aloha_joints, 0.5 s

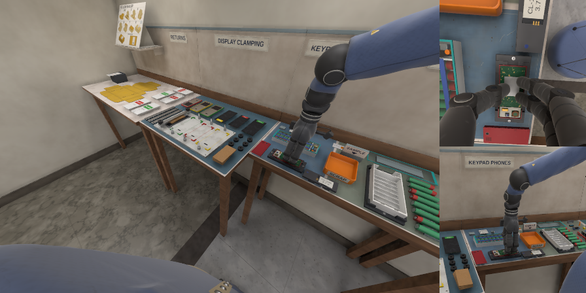R joints 130 15 -123 114 -55 27 13, 660 21 40, 0 1 -100, -99 12 0, 9, tips 0 -16 176, 15 16 178, -15 16 178. Torso joints 446. Camera 127 42 471, 64 41 -65, 53 -85 0
[2.267, 0.254, -2.151, 1.983, -0.957, 0.468, 0.229, 0.06, 0.000, -0.016, 0.176, 0.015, 0.016, 0.178, -0.015, 0.016, 0.178, 0.446]

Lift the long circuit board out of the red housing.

[2.272, 0.256, -2.148, 1.980, -0.961, 0.479, 0.225, 0.00, 0.000, -0.009, 0.173, 0.015, 0.010, 0.176, -0.015, 0.010, 0.176, 0.446]
